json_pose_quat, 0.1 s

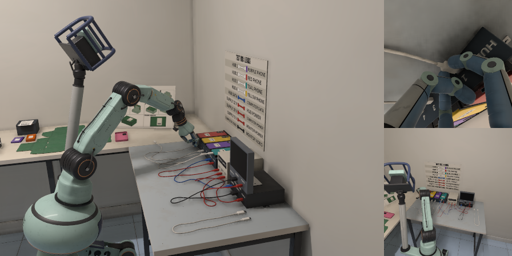R 573 311 23, 44 0 -90, 90 6 44, 21, tips 0 28 102, 14 1 139, -13 0 138. Base. Camera 133 -1500 710, 22 93 -30, 97 -24 -2
{"arm": {"position": [0.573, 0.311, 0.023], "rotation": [0.163, 0.668, 0.709, 0.154], "gripper": 0.021, "thumb": [0.000, 0.028, 0.102], "index": [0.014, 0.001, 0.139], "middle": [-0.013, 0.000, 0.138]}, "base": [0.000, 0.000, 0.000]}

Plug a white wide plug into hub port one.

{"arm": {"position": [0.577, 0.311, 0.024], "rotation": [0.174, 0.666, 0.706, 0.167], "gripper": 0.006, "index": [0.003, 0.001, 0.134], "middle": [-0.002, 0.001, 0.133]}}
